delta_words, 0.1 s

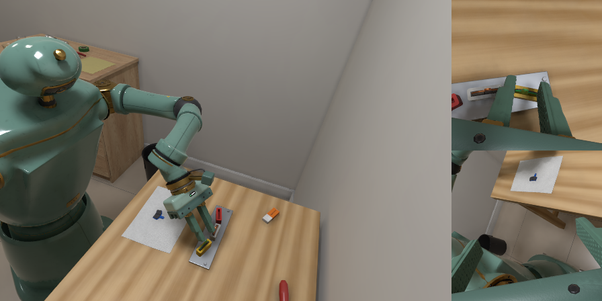R -401 360 314, 61 63 47, 24 42 -87, 110. L 18 557 392, 51 75 -43, -63 -1 -77, 26. Camera 626, 7 60 79, 99 -12 0

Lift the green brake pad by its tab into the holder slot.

R right 0 tipaway 0 L right 2 down 14 near 4 tipaway 0
